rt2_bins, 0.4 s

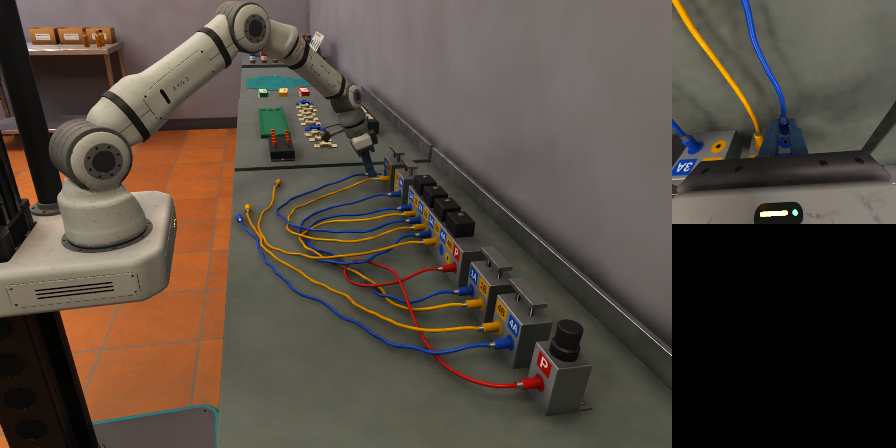R 702 345 895, 34 -3 -94, 6 100 -1, 13. Base. Camera 303 -938 1377, 20 88 -44, 98 -22 1

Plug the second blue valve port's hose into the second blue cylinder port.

0 133 128 127 128 128 128 255 128 128 128
